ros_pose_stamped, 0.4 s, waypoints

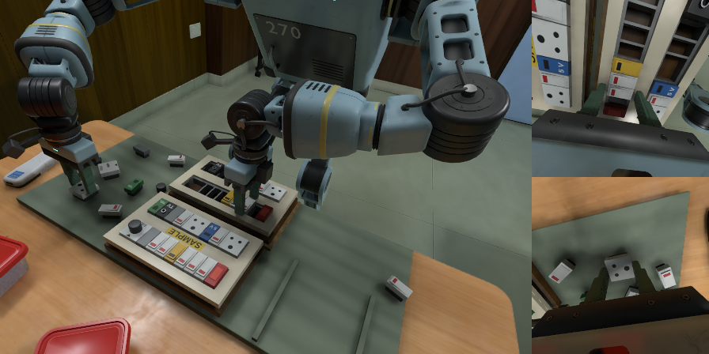R 590 -299 52, 0 0 -100, 2 -100 0, 42. L 453 52 73, 0 1 -100, -100 0 0, 52. Base. Camera 869 272 519, -72 -31 -62, -47 88 9
right_pose: {position: {x: 0.5903, y: -0.2986, z: 0.0516}, orientation: {x: -1.000, y: -0.010, z: 0.002, w: 0.000}}
right_gripper: {position: 0.0418}
left_pose: {position: {x: 0.4533, y: 0.0524, z: 0.0734}, orientation: {x: -0.707, y: 0.707, z: 0.002, w: 0.002}}
left_gripper: {position: 0.0518}
base: {forward: 0.0000, left: 0.0000, turn_left: 0.000}

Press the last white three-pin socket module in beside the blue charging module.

right_pose: {position: {x: 0.5847, y: -0.2910, z: 0.0614}, orientation: {x: -1.000, y: -0.024, z: 0.000, w: 0.002}}
right_gripper: {position: 0.0308}
left_pose: {position: {x: 0.4545, y: 0.0756, z: 0.0868}, orientation: {x: -0.672, y: 0.741, z: 0.001, w: -0.002}}
